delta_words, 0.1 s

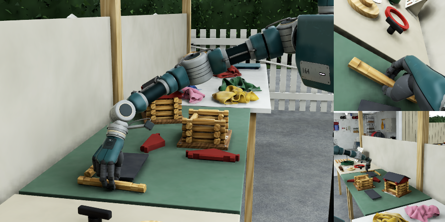R -167 508 1189, 0 100 0, -35 0 -94, 17, tips 15 30 124, 24 61 125, 6 62 124, -10 40 64, -21 39 58. Base. Camera 524, 0 23 97, 100 1 0

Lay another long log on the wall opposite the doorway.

R right 0 close 15t502519494i498490496m500492497r500500497l501500498
